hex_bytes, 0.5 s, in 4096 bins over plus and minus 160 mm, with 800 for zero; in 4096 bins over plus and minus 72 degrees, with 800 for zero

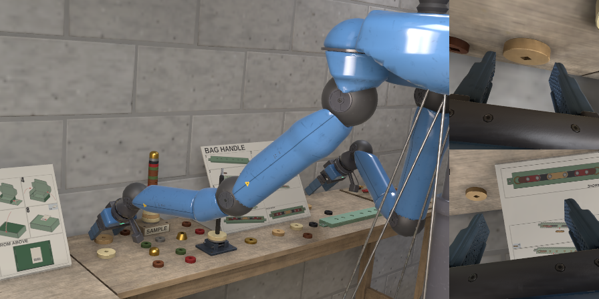R 370 492 1851, -48 74 47, -70 0 -71, 94. L -316 592 1535, -49 70 53, -73 0 -68, 67. Base. Camera 622, 2 20 98, 100 -8 0

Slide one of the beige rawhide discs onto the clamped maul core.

80080080080080080000083980685F7FC7FD804487800800800
